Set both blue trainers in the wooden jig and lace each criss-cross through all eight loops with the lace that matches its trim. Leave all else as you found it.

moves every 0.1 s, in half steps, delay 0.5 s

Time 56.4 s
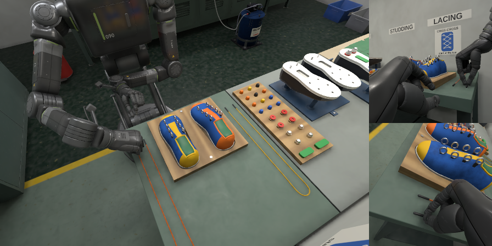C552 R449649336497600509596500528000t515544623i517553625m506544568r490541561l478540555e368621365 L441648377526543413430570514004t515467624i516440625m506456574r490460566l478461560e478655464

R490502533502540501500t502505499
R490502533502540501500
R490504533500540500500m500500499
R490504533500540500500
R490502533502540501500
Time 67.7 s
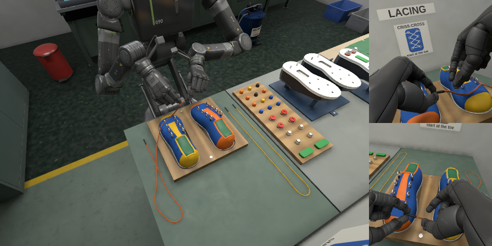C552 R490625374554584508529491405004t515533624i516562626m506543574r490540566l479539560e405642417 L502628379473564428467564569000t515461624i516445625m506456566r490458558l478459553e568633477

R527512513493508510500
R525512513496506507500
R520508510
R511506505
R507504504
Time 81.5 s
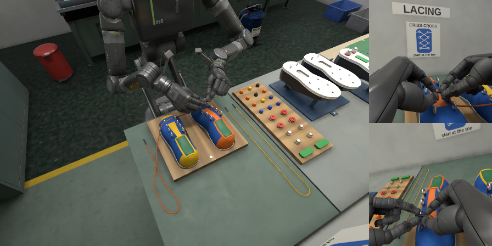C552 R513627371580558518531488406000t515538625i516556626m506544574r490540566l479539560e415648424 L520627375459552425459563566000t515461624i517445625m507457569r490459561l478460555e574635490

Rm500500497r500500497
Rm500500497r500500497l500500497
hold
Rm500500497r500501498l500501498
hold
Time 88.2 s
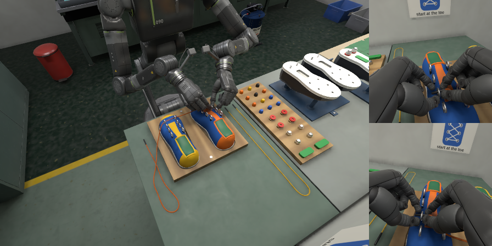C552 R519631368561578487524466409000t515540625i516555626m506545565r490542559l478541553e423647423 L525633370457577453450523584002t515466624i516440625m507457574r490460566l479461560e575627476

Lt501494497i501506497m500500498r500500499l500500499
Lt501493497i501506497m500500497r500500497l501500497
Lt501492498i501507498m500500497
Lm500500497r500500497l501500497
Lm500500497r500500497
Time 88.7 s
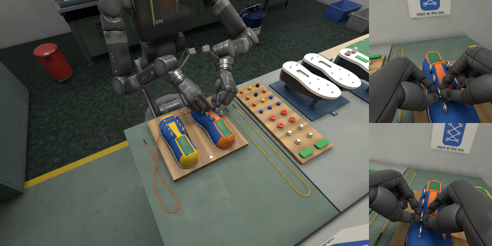C552 R519631368561578487524466409000t515540625i516555626m506545565r490542559l478541553e423647423 L525633370457577453450523584000t514462625i516445626m507457574r490460566l479461560e575627476

Lm500500497l500500498
Lm500500497r500499498l500499498
hold
Lm500499498r500499498l500499499
hold
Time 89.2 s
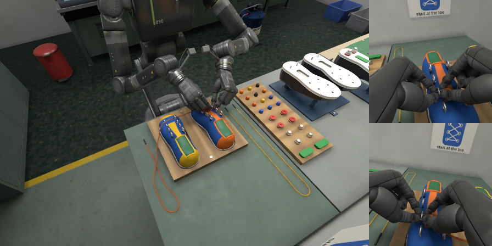C552 R519631368561578487524466409000t515540625i516555626m506545565r490542559l478541553e423647423 L525633371457577453450523584000t515461625i516445626m507456569r490460561l479461555e575627476

Rt501505498i501494498m500500502r500500501l500500501
R499498502501498498500t501499499i500500499r500500503l501498503
R499496502500498500500t500494499i499505499m500499504r500499504l501498506
R496494503t500494500m500500504
R489486504t500495500i499505500r500500502l500500503
R480478504i500502500m500500502r500500502 L499498502499498497500
R480472504500502504500t500499500m500500502r500500502 L504498506497488483500e495500493
R487468503502502510500r500500502 L508498511497480470500
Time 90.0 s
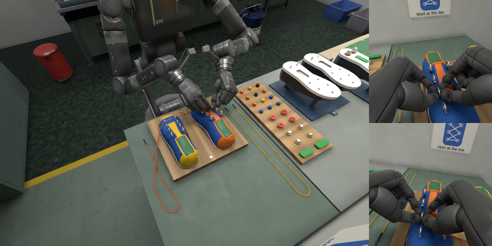C552 R519631368562578488524467409000t515538624i516557625m506544568r490541562l479539556e423647422 L525633370457577453450523584000t515461625i516446626m507455566r490459559l478459553e575627476

R505466503507502521500m500500502 L514494516497478470500
R522466505512502530500r500499501e560448429 L519496516497484479500
R533466505512502538500m500499501e564424409 L518494513496490485500
R531466505512502539500e555412409 L511490510493496487500
R521474504510502530500e541428436 L503482508488498483500
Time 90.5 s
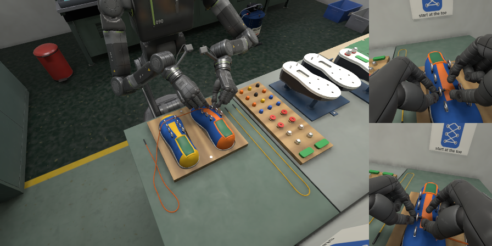C552 R515626369559580488525468409005t515533624i516560625m506545572r490541565l479539559e423646420 L527633371469581450447529580000t515461625i516445626m507455566r490459559l478459553e574627475

R510482503505500516500e522452462 L496478507483498480500
R503492504503500508500e505474478 L495478506484496478500
Re496484485 L496478504485496481500
R500498500 L498478504487498482500
L500484504488498485500
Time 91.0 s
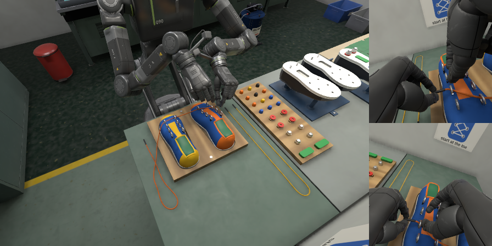C552 R521619370534594495530484406004t515533624i516560625m506544574r490540566l479539559e437629401 L531631374487581443446542573000t515461625i516445626m507455566r490459559l478459553e574628476

L500486504490498488500
L498490504493498492500
hold
L499498502499500497500
hold
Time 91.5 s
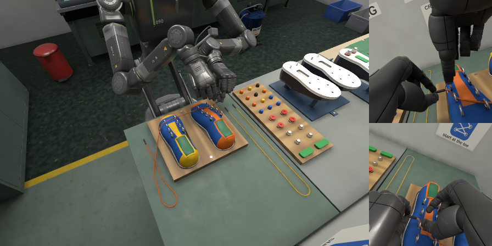C552 R521619370530595496530487406004t515533624i516560625m506544574r490540566l479539559e437625398 L531626374501574433453559565000t515461625i516445626m507455566r490459559l478459553e573629476

hold
L499496502
hold
hold
hold
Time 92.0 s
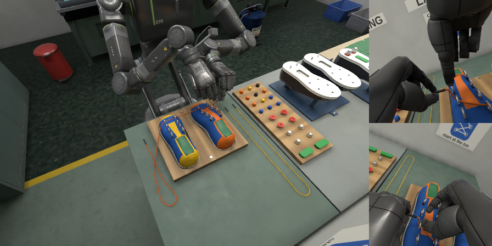C552 R521619370530595496530487406004t515533624i516560625m506544574r490540566l479539559e437625398 L531625374505572431455563563000t515461625i516445626m507455566r490459559l478459553e572629476

hold
R501502503501498498500
R505508503502496496500
R512518504502496496500
R518522505502496496500
R518522505
R514516503 L499496502
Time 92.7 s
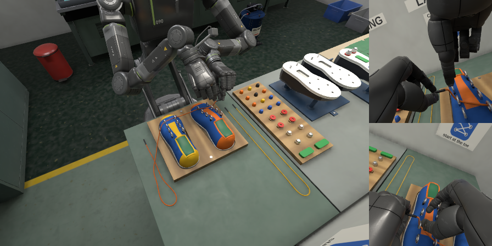C552 R522619370531595497531487406004t515533624i516560625m506544574r490540566l479539559e437625398 L531625375505572431455563563000t515461625i516445626m507455566r490459559l478459553e572629476

R510510503
R505504503
R501502503
hold
hold
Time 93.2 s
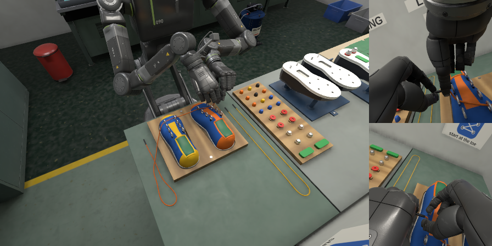C552 R526624370533595499533488406004t515533624i516560625m506544574r490540566l479539559e437628400 L531625375505572431455563563000t515461625i516445626m507455566r490459559l478459553e572629476

hold
R497496501
Rt500503500i500499500
Rt500505500i500496500
Rt500505500
Rt500505500i500496500
Rt500505500i500496500
Rt501500500i500496500
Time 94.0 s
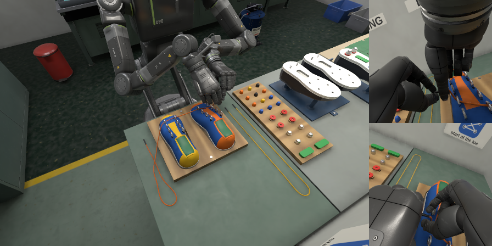C552 R526625371533594499533487406004t515533624i516560625m506544574r490540566l479539559e437628400 L531625375505572431455563563000t515461625i516445626m507455566r490459559l478459553e572629476

Rt501504499
Rt501510497i501492497m500500498r500501498l500501498
Rm500500497r500500497l501500497
Rm500500497r500500497l501500497
Ri501493498m500500497r500500497l501500498
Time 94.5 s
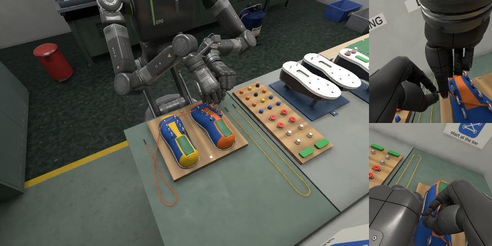C552 R526625371533594499533487406000t515538625i516556626m506544574r490540566l479539559e437628400 L531625375505572431455563563000t515461625i516445626m507455566r490459559l478459553e572629476

Rm500500497r500500497l500500498
Rm500500497r500500497l500500498
hold
Rm500500497r500501498l500501499
hold
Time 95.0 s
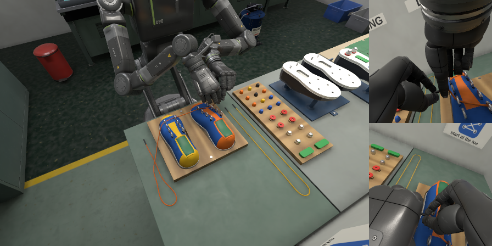C552 R526625371533594499533487406000t515539625i516555625m506544571r490540563l479539556e437628400 L531625375505572431455563563000t515461625i516445626m507455566r490459559l478459553e572629476

Lt501496499i501504499
Lt501500500i500501500
Rr500501499l500501499 Lt500501500i500499500
Lt500502500i500499500
L500492509t500502500i500498500
R497496501 L504482518t500503500i500497500
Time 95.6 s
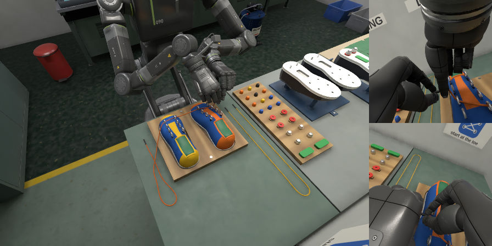C552 R526625371533594499533487406000t515539625i516555626m507544566r490541559l479540554e437628400 L531625375505572431455563563000t515461625i516445626m507455566r490459559l478459553e572629476

R488494496 L505478521500502500500t500504499i499496499m500500502r500500502l500500502
R477490488497502501500 L501480516497504501500m500499504r500501504l500501504
R463486479496504500500 L496486504497506501500t500502500m500501506r500501504
R454482472493506501500 L490494493497510501500r500500504l501501503
R449484468493506501500 L487498487496512503500m499501504r500500502l501501502e509490500
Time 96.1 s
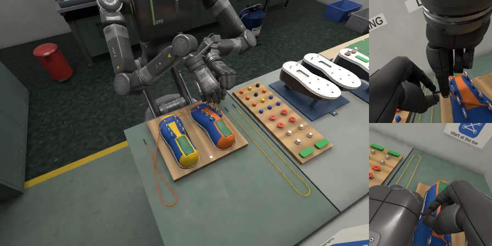C552 R526625371533594499533487406000t515539625i516555626m507544566r490542558l478541553e437628400 L532623376504572431455563563000t515464625i516442626m507455566r490459559l478459553e573629477

R451484469495504502500 L487500487496512503500r500500502l500500502
R454484472495504502500 L487498487496512503500r500500502l500500501
R456484476495506502500e465490489 L488500487496512503500m500500501
R462490478495506502500 L487500487495512502500
R470498480 L488500485495514502500
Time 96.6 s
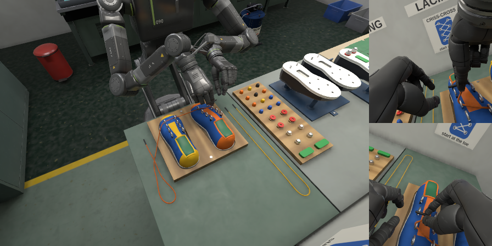C552 R517622365532595494530484406000t515539625i516555626m507544566r490542558l478541553e431627398 L530621376499571429458564565004t515467625i515439625m507456572r490460564l479461558e575627478

R481514488497502501500 L486500484496514503500
R496532498 L486500484496514503500
R505540503 L486500484496514503500
R508538502 L486500484495514502500
R509526496 L488498487495512502500
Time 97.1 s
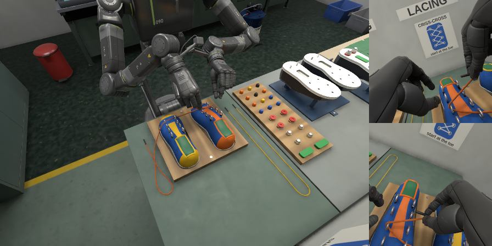C552 R507620358531595489526480405000t515539625i516555626m507544566r490542558l478541553e423626397 L527621372490568428464565567004t515467625i515439625m506457574r490460566l479461559e576626478

R510516489501500498500 L490498493496510503500
R511508488504496491500 L496498496
R508506493510492480500
R505506498514490471500
R505506503517488466500
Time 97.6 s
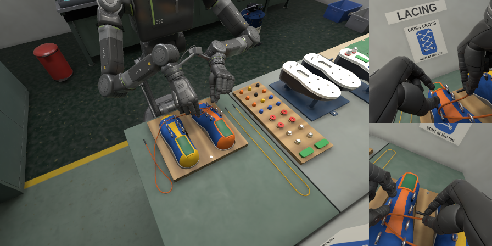C552 R508628357530595488526480405000t515539625i516555626m507544566r490542558l478541553e421630400 L523622368480565427471567568004t515467625i515439625m506457574r490460566l479461559e577626477

R507502504520488465500
R509500504522486466500
R507498504519488471500
R505500503514490476500
R504498502508494484500
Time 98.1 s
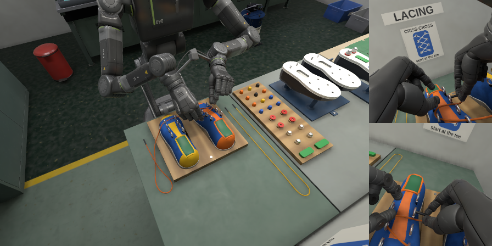C552 R511631355547588499529484406000t515539625i516555626m507544566r490542558l478541553e417633403 L522622367478565427472567568004t515467625i515439625m506457574r490460566l479461559e577625477

hold
R501498503
R501498503500500500500
hold
hold
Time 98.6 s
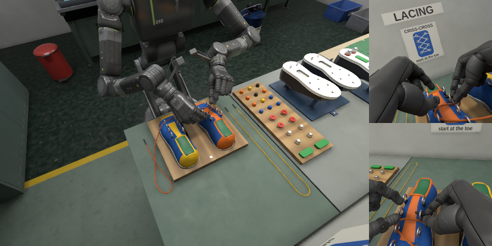C552 R513631357565574516535490407000t515539625i516555626m507544566r490542558l478541553e413636407 L522622367478565427472567568004t515467625i515439625m506457574r490460566l479461559e577625477

hold
L498498499506498501500
L497500496512496504500
L496502491519494507500
L494508486527492509500e497474458
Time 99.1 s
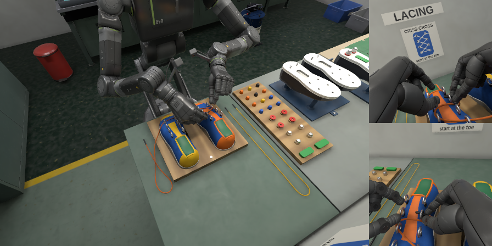C552 R513631357566574517535490407000t515539625i516555626m507544566r490542558l478541553e413636407 L522622367478565427472567568004t515467625i515439625m506457574r490460566l479461559e577625477

Re494496495 L493508483532490512500e493468452
L491508482532490512500
L492508485530492511500
L491508487529492510500
L493508487520494505500
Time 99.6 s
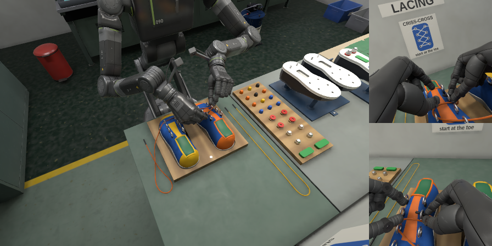C552 R513631357566574517535490407000t515539625i516555626m507544566r490542558l478541553e413636407 L522623365477573435466557575004t515467625i515439625m506457574r490460566l479461559e576622472

L493508487510498503500
L496506491
L497502496
hold
Li500501500
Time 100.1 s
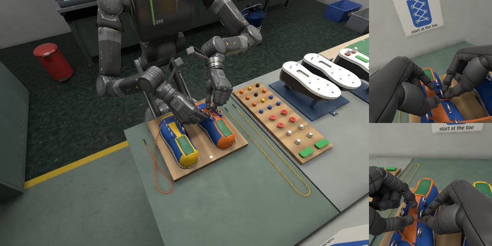C552 R513631357566574517535490407000t515539625i516555626m507544566r490542558l478541553e413635406 L519626361474585453456533584004t515467625i515439625m506457574r490460566l479461559e572617462

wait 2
Lt500494500i500505500
hold
Lt500494500i500505500
Lt501493499i501505500
Lt501493500i500501500
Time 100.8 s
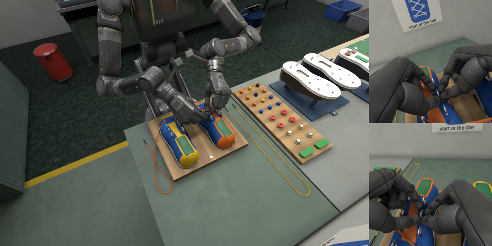C552 R513631357566574517535490407000t515539625i516555626m507544566r490542558l478541553e413635406 L519628360474585454456532584004t515467625i516440625m506457574r490460566l479461559e571617461

Lt501495499i501504499
Lt501490497i501509497m500500498r500500498l500500499
Li502510497m500500497r500500497l501500497
Lt501493498i501507498m500500497r500500497
Lm500500497r500500497l501500497
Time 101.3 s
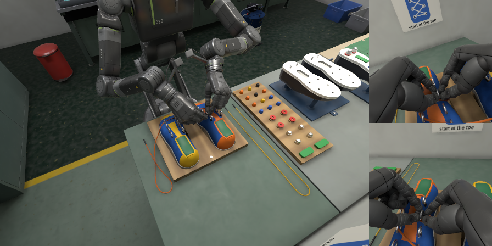C552 R513631357566574517535490407000t515540625i516555626m507544566r490542558l478541553e413635406 L519628360474585454456532584000t514462625i516444626m506457574r490460566l479461559e571617461

Lm500500497l500499498
Lr500499498
hold
L499500502
hold
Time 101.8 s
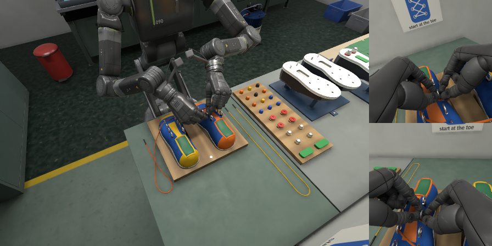C552 R513631357566574517535490407000t515540625i516555626m507544566r490542558l478541553e413635406 L519628360474585454456532584000t514461625i516445626m506456571r490460562l479461556e571617461

hold
hold
Rt501507498i501494498r500500501l500500501
R499498502501500498500t501502499i501498499m500500502r500500502l501498502 Lt501492498i501508498m500500499
R499496502500500500500t501496499i500503499m500500507r500499506l500499503 Lt502492497i502509497r499499499l500500499
R496494500t500494500i499505500r500499506l500499505 Lt502491497m500500498r499499498
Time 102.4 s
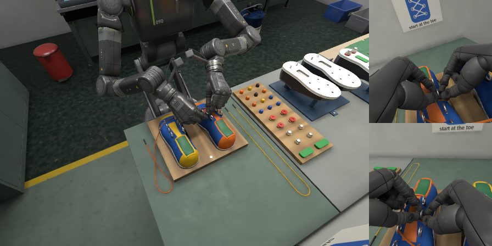C552 R513631357566574517535490407000t515540625i516555626m507544566r490542558l478541553e413635406 L519628360474585454456532584000t514461625i516445626m506456569r490459561l479460555e571617461

R486486497t500494500i499505500m500500505l500499504 Ll500499499
R478478495t500497500l501499503 L501498503i501509497m500499498l500499499
R478470495502500492500t500499500i500501500m500500502r500500501 L507494508t501494498i500507498
R487468495505502482500 L515490514m500500501l501501500
R500468500508502471500 L519488516r500500501l501501501
R509466500510504462500 L517490515
R508474502507502468500 L511492510497500501500
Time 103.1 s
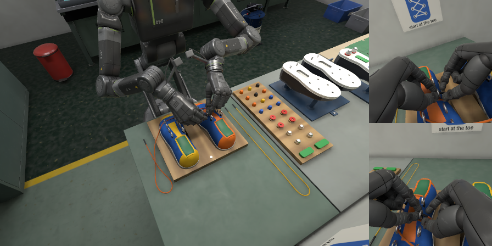C552 R512629356566574517535490407003t515533624i516560625m507544573r490541565l478539558e411635406 L519628360474585454456532584000t514460625i517445626m506456567r490458559l478459554e571617461

R506482501505502480500 L507494504493502501500
L506494501482506504500
L510494503473510509500
R501498503498500499500 L513492505468512511500e516526548
L512490504468512511500e512526547
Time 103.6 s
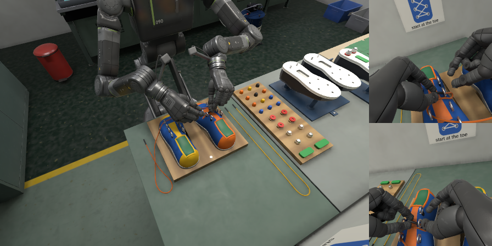C552 R511621355580557519531489406004t515533624i516561626m507544574r490540566l479539559e410638410 L522626363474585454456532584000t514461625i516445626m506456567r490458560l479460554e574617464

L510492503468510511500e505528543
L510494503470510510500e496532538
L511494501471510508500e491534536
L511494501473510509500
L507494504479508507500
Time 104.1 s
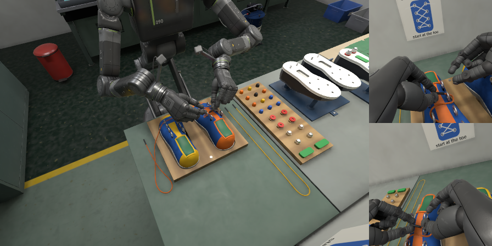C552 R512620355583552520530488405004t515533624i516561626m507544575r490540566l479539559e410639410 L524624362466573441460546579000t514461625i516445626m506456567r490458560l479460554e577622473

L503496504487504504500
hold
L500498500497500501500
hold
hold
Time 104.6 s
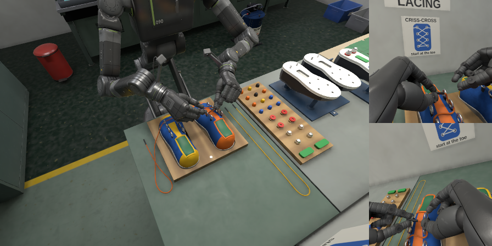C552 R512620355583552520530488405004t515533624i516561626m507544575r490540566l479539559e410639410 L526622362455554429462561570000t514461625i516445626m506456567r490458560l479460554e575630481

hold
hold
hold
hold
R500496504
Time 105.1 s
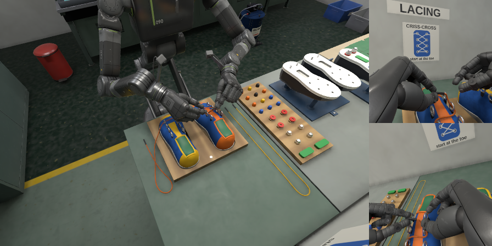C552 R512619355583552520530488405004t515533624i516561626m507544575r490540566l479539559e410639410 L527622362453550427462563568000t514461625i516445626m506456567r490458560l479460554e574631482

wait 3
R505502503502500496500
R513506505504500491500
R525514508506500487500
R532516512507500486500
R531516513
R524510510
R516506508
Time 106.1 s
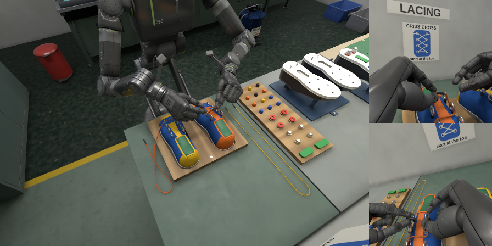C552 R512620356584550520530488405004t515533624i516561626m507544575r490540566l479539559e411639411 L527622362453550427462563568000t514461625i516445626m506456567r490458560l479460554e574631482

R509502504501500498500
hold
hold
R499498502
hold
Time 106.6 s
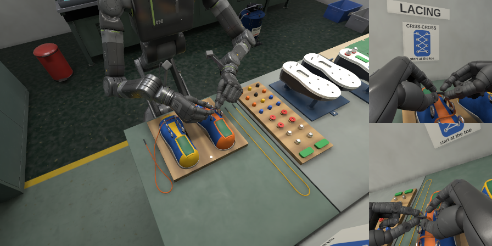C552 R519623358587543522529490405004t515533624i516561626m507544575r490540566l479539559e416642415 L527622362453550427462563568000t514461625i516445626m506456567r490458560l479460554e574631482

hold
Rt500505500i500495500
hold
Rt500505500i501494500
Rt500505500i501494500
Rt500501500
Rt501505498i501495498m500500499r500500499l500500499
Rt501507497i501494497m500500497r500500497l500500498
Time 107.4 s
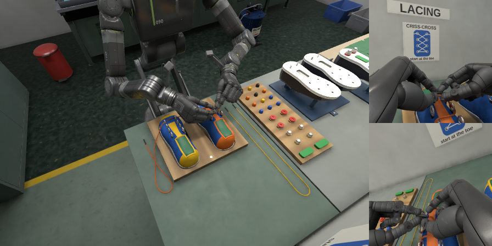C552 R520624358588543522529490405001t515535625i516558626m507544575r490540566l479539559e416643415 L527622362453550427462563568000t514461625i516445626m506456567r490458560l479460554e574631482

Rt501510497i501493497l501500497
Ri501492498m500500497r500500497
Rm500500497r500500497l500500497
Rm500500497
Rm500500497r499501497l500501498
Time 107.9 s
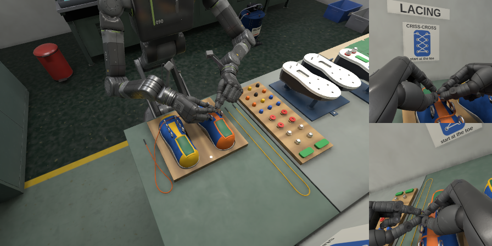C552 R520624358588543522529490405000t515538625i517554626m507544574r490541565l479539559e416643415 L527622362453550427462563568000t514461625i516445626m506456567r490458560l479460554e574631482

hold
Rm500500497l500501499
hold
Lt501495499i501506498m500500501
Lt500498500i500502500m500500501
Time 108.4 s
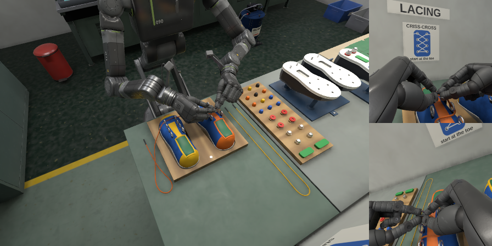C552 R520624358588543522529490405000t515539624i516554626m507544568r490541559l479539554e416643415 L527622362453550427462563568000t514461625i516445626m506456567r490458560l479460554e574631482

L499496502501500498500t500501500i500499500m500500499
L501496503i500499500m500500499
L504496506500500500500t501502500i500498500
R501498503499500502500 L512492515t500502500i499497500
R501496503497502505500 L521488524500498500500t500505500i499495500m500500501r500500501l500500501
R502492501494502513500 L523490521503490495500t501504499i500496499m500501503r500500502l500501502
R503490499490504520500 L519494512508480488500t501502499m500501505l501502503
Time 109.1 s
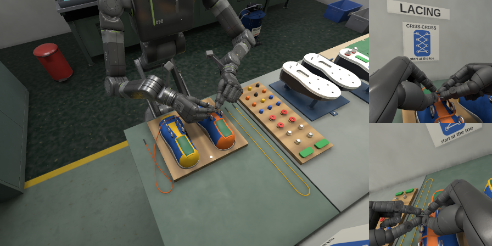C552 R520624358588543522529490405000t515539624i516554626m507544565r490541559l478540553e416643415 L527622362454551427462563568000t513462625i516444626m506456567r490458560l479460554e574631482

R504488497487506527500 L513498502513468482500m500500505r500500502l501501503
R505488498484506532500 L511498496515462479500m500500502r500500502e479502467
R506484496483506534500 L510498498515462479500m500500502r500500502e475502461
R506486496483506534500 L510496498514466480500r500500502l500500501
R506486496483508534500 L507498499511476488500l500500501
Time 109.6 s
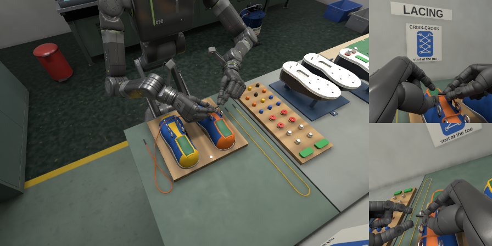C552 R521623358585548520529489405000t515539624i516554626m507544565r490541559l478540553e418641413 L531621366458552426461563567003t514467625i516440626m506457569r490458561l478460556e576630485

R506486496483508534500 L503498499506488492500i499501500r500501501l500500501
R505490498486506529500 Lr500501501
R505498498491504522500 Li500501500
R504510497495502513500
R504520497496500507500
